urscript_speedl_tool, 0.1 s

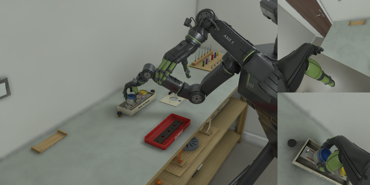R -41 815 1500, -1 100 1, -82 -1 58, 45, tips 15 16 124, 24 76 126, 6 76 125, -10 42 56, -22 41 51. L 125 434 958, 0 100 0, 95 0 33, 96, tips 15 12 123, 21 -106 124, 4 -106 125, -13 -107 122, -28 -104 102. Base. Camera 885, 0 46 89, 100 0 0

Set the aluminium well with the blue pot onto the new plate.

speedl(in_tool([0.003, 0.002, 0.020, 0.00, 0.00, 0.00]), a=5) # right
rq_move(173) # right
set_thumb([0.000, 0.000, 0.000]) # right
set_index([0.000, 0.000, 0.000]) # right
set_middle([0.000, 0.000, 0.000]) # right
set_ring([0.000, 0.000, 0.000]) # right
set_little([0.000, 0.000, 0.000]) # right
speedl(in_tool([0.000, 0.000, 0.000, 0.00, 0.00, 0.00]), a=5) # left
rq_move(0) # left
set_thumb([0.000, 0.000, 0.000]) # left
set_index([0.000, 0.000, 0.000]) # left
set_middle([0.000, 0.000, 0.000]) # left
set_ring([0.000, 0.000, 0.000]) # left
set_little([0.000, 0.000, 0.000]) # left
set_base([0.000, 0.000, 0.00])
